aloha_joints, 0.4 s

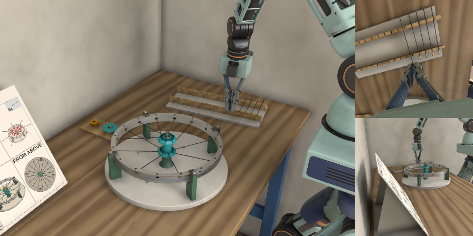R joints 14 40 -16 112 20 31 -142, 436 -207 66, 1 0 -100, -99 -14 -1, 5. Torso joints 358. Base. Camera -19 967 752, 42 -75 -51, -86 -51 3
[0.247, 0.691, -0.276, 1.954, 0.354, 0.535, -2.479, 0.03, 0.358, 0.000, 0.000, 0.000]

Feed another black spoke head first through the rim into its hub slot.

[-0.006, 0.572, -0.344, 1.968, 0.347, 0.651, -2.213, 0.00, 0.357, 0.000, 0.000, 0.000]
